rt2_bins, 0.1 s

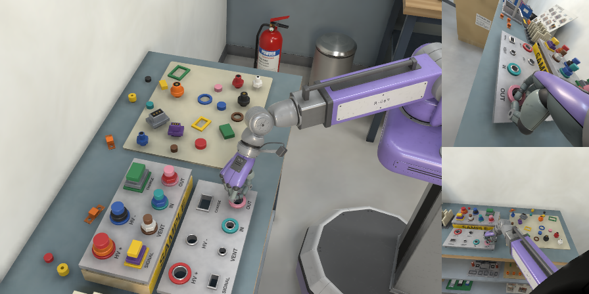R 472 426 32, -11 -3 -99, 33 94 -6, 0, tips 17 38 104, 19 55 103, 7 33 76, -8 30 69, -17 31 62. Base. Camera 230 1204 1086, 25 -64 -72, -93 -38 1

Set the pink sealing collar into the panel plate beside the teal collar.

0 128 128 127 128 128 128 255 128 128 128 128 128 128 128 128 128 128 128 128 128 128 128 128 128 128
